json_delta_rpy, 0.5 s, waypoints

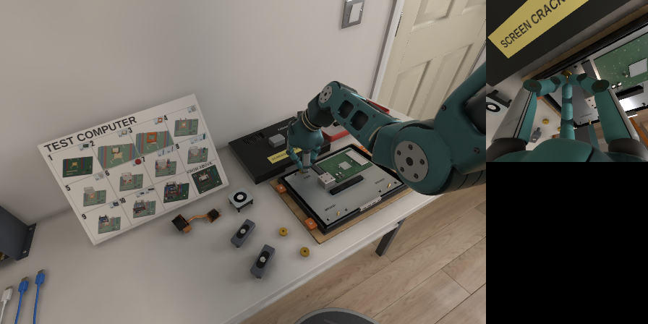R 407 266 55, 0 -1 -100, -20 -98 1, 5, tips 0 -11 153, 10 6 153, -10 6 153. Base. Camera -113 183 559, 65 36 -67, 37 -92 -13

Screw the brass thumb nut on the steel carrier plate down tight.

{"arm": {"position": {"x": 1.9, "y": 1.6, "z": 0.3}, "rotation": {"roll": 0.4, "pitch": -0.4, "yaw": 59.4}, "thumb": {"thumb_x": 0.0, "thumb_y": 0.2, "thumb_z": -0.1}, "index": {"index_x": -0.7, "index_y": -0.2, "index_z": -0.1}, "middle": {"middle_x": -0.1, "middle_y": 0.1, "middle_z": -0.1}}, "base": {"forward": -0.2, "left": 0.0, "turn_left": 0.0}}
